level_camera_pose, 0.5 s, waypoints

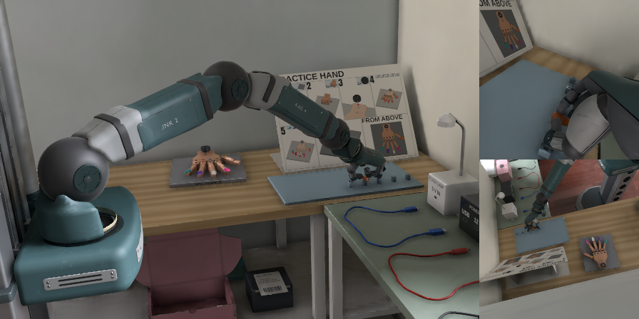R 301 568 1436, -4 89 46, 99 -4 16, 4, tips 18 33 106, 18 59 108, 6 43 70. Base. Camera 591, -2 32 95, 100 6 0
R575642609496589546599496516004t500500500i500500500m500500500 B500500500

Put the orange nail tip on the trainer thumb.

R575640609497589546599496516002t500501500i500498499
